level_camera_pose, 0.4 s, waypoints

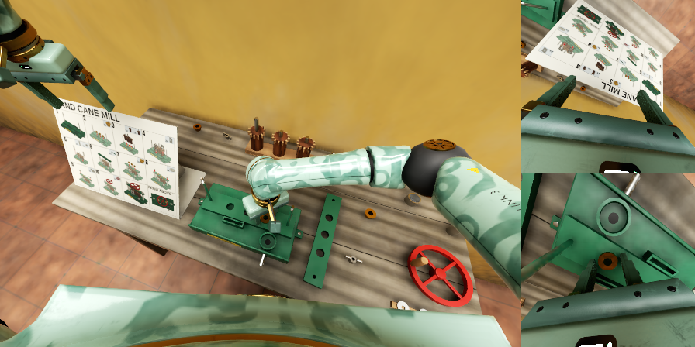R 14 566 236, 1 100 -2, -90 0 -43, 42. L -398 282 385, 0 99 15, -100 -1 6, 110. Base. Camera 622, 0 82 57, 100 0 0
R504642309501600498410500457042 L401571346500599515400499506110 B500500500

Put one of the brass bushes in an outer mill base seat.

R503639309501600498410500457046
